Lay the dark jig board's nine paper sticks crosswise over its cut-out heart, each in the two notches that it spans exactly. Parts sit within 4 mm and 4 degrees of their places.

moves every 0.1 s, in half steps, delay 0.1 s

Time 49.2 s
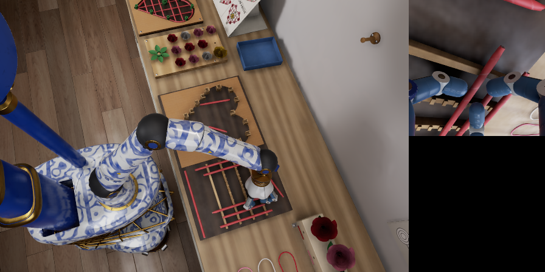C570 R568764287510595469528467410024t500480632i517510632m483510632e485682319

hold
hold
Rt500505500i496498500m504498500
hold
Rt500505500i496498500m504498500
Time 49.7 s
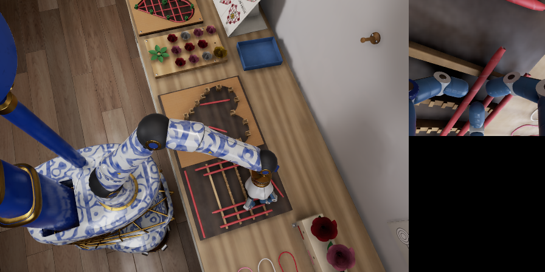C570 R568765287510595469528467410020t500482632i516509633m484509633e485682319

Rt500504500i496498500m504497500
Rt500504500i496498500m504497500
Rt500504500i496497500m504497500
Rt500499500i496497500m504498500
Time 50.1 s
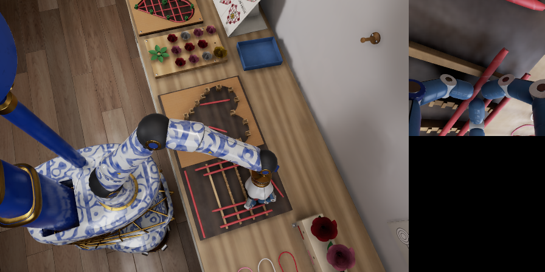C570 R568764287510595469528467410010t500487633i511507633m489506633e485682319

Ri496497500m505497500
Ri495496499m505497499
Ri495497499m505497499
Ri499499499m501499499
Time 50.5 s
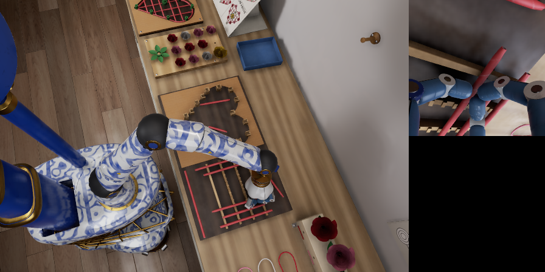C570 R568764287510595469528467410005t500485633i507505633m493505633e485682319

Rt500503498i497498497m503498497
Rt500504498i496497496m505497496
hold
R500496500t500504498
R500486500i495496496m505496496
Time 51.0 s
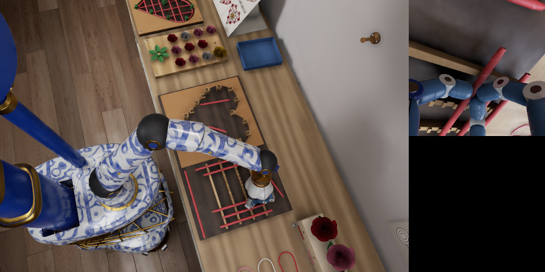C570 R568764287510595469528467410005t500486632i507505633m493505633e485682319

R498472502t500505497i494496495m506496495
R497462508t500506497m507495494
R491460527504500501500i493495494
R484462550506500501500i494495495
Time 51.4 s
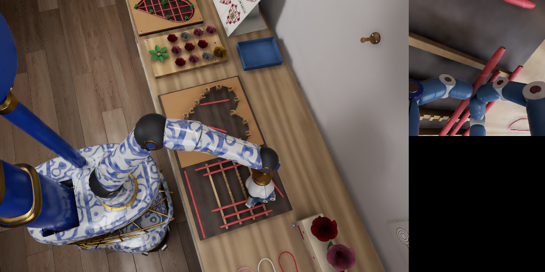C570 R567759287510595469528467410004t500486632i506505632m494505633e483681319

R475472574508500503500
R466488595511500505500
R463498608513500504500
R462500610513500504500
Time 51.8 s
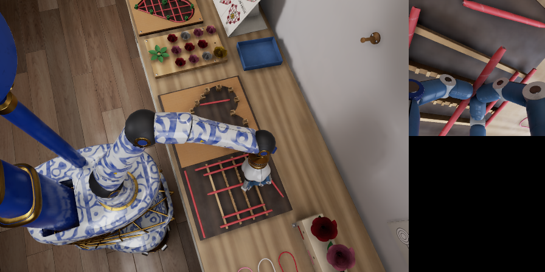C570 R562753303509596475529474408004t500486632i506505632m494505633e477678320

R462498610513500504500
R460500610515500504500
R461500608515500504500
R463500608513500504500
